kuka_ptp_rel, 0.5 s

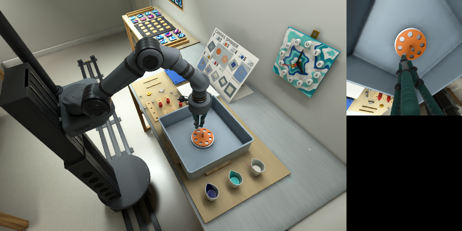R joints 58 -42 49 91 -12 46 -19, 542 -251 914, 0 0 -100, -17 -99 0, 15. Torso joints 828. Base. Camera 228 -768 1737, 21 60 -77, 90 -43 -9

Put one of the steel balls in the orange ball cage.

PTP_REL {A1 2.37, A2 -2.57, A3 2.99, A4 -2.55, A5 0.05, A6 -0.24, A7 0.28}
GRIP(9.1)
